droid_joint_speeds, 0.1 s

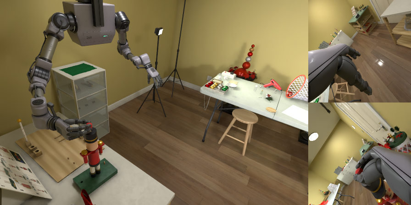R joints 20 35 67 121 -42 1, 635 -374 367, 40 91 -2, 91 -40 0, 18, tips 15 29 124, 22 60 125, 5 64 126, -12 43 56, -28 40 51. L joints -38 22 132 0 -52 15, 306 344 240, 10 12 -99, -99 6 -9, 96, tips 15 12 123, 26 -105 124, 5 -106 125, -16 -106 122, -40 -102 103. Torso joints 774. Base. Camera 1290 -635 898, -60 61 -51, 68 73 7

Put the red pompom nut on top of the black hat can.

[-0.07, 0.03, 0.27, -0.47, 0.10, 0.30, 0.96, 0.000, 0.000, 0.000, 0.000, 0.000, 0.000, 0.000, 0.000, 0.000, 0.000, 0.000, 0.000, 0.000, 0.000, 0.000, 0.01, 0.00, 0.00, 0.00, 0.00, 0.00, 0.00, 0.000, 0.000, 0.000, 0.000, 0.000, 0.000, 0.000, 0.000, 0.000, 0.000, 0.000, 0.000, 0.000, 0.000, 0.000, 0.000, 0.000, 0.000, 0.00]
